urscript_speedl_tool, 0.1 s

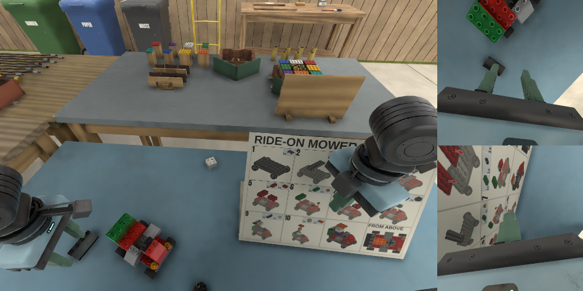R 250 375 191, 0 100 0, 32 0 -95, 0. L -309 435 124, 0 100 0, 5 0 -100, 45. Base. Head -7 46. Camera 1297, 0 72 70, 100 0 0

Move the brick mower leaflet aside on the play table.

speedl(in_tool([0.000, 0.000, -0.010, 0.00, 0.00, 0.00]), a=5) # right
rq_move(253) # right
speedl(in_tool([0.010, -0.010, 0.000, 0.00, 0.00, 0.00]), a=5) # left
rq_move(116) # left
set_base([0.000, 0.000, 0.00])
set_head([0.00, 0.00])
